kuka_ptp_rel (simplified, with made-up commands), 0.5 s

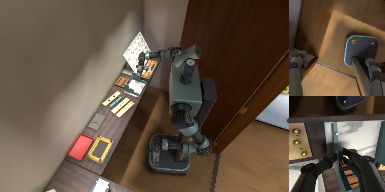R joints -15 61 90 73 -70 -74, 388 -498 84, 11 20 -98, 32 92 22, 4, tips 0 -6 144, 12 15 149, -12 15 149. L joints -43 8 126 1 -83 97, 186 281 7, 0 9 -100, 3 -100 -9, 126, tips 0 75 145, 12 -74 147, -12 -74 147. Torso joints 863. Base. Camera 253 769 1513, 4 -59 -81, -100 -8 1

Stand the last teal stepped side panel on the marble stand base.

R: PTP_REL {A1 -0.04, A2 0.04, A3 0.06, A4 0.01, A5 0.02, A6 0.06}
R: GRIP(31.0)
R: SET_thumb({thumb_x 0.0, thumb_y -27.7, thumb_z 5.0})
R: SET_index({index_x 0.0, index_y 24.9, index_z 2.5})
R: SET_middle({middle_x 0.0, middle_y 24.9, middle_z 2.2})
L: PTP_REL {A1 -0.01, A2 0.06, A3 0.00, A4 0.06, A5 0.01, A6 0.04}
